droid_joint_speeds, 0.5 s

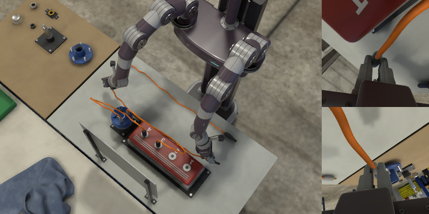R joints 8 64 28 69 -71 42 -6, 468 -389 104, -5 -62 -78, 89 -39 25, 11. L joints 2 51 50 61 -66 34 6, 464 315 96, 4 51 -86, -80 -50 -33, 15. Torso joints 892. Base. Camera 989 453 1852, -31 -27 -91, -63 77 -1

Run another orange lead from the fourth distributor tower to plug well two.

[0.04, -0.47, 0.04, 0.34, 0.35, -0.40, 0.13, 0.99, 0.21, -0.52, 0.05, 0.47, 0.45, -0.69, 0.07, 1.00, 0.000, 0.000, 0.000, 0.000]
